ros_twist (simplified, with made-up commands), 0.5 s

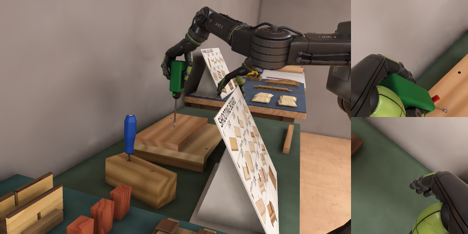R 438 -397 142, 0 -1 -100, 98 -21 0, 96, tips 15 -12 123, 21 106 124, 4 106 125, -12 107 121, -29 104 102. L 627 3 257, 0 1 -100, -93 37 0, 35, tips 17 -20 124, 23 -70 125, 5 -71 125, -12 -70 121, -28 -67 109. Base. Camera 435 1087 408, 17 -95 -26, -98 -19 7

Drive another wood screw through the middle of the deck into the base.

right_twist: {linear: {x: 0.000, y: 0.000, z: 0.000}, angular: {x: 0.00, y: 0.00, z: 0.00}}
right_gripper: {position: 0.096}
right_thumb: {thumb_x: 0.000, thumb_y: 0.000, thumb_z: 0.000}
right_index: {index_x: 0.000, index_y: 0.000, index_z: 0.000}
right_middle: {middle_x: 0.000, middle_y: 0.000, middle_z: 0.000}
right_ring: {ring_x: 0.000, ring_y: 0.000, ring_z: 0.000}
right_little: {little_x: 0.000, little_y: 0.000, little_z: 0.000}
left_twist: {linear: {x: -0.001, y: -0.001, z: -0.015}, angular: {x: 0.00, y: 0.00, z: 0.00}}
left_gripper: {position: 0.021}
left_thumb: {thumb_x: 0.000, thumb_y: 0.000, thumb_z: 0.000}
left_index: {index_x: 0.000, index_y: 0.000, index_z: 0.000}
left_middle: {middle_x: 0.000, middle_y: 0.000, middle_z: 0.000}
left_ring: {ring_x: 0.000, ring_y: 0.000, ring_z: 0.000}
left_little: {little_x: 0.000, little_y: 0.000, little_z: 0.000}
cmd_vel: {linear: {x: 0.000, y: 0.000}, angular: {z: 0.000}}
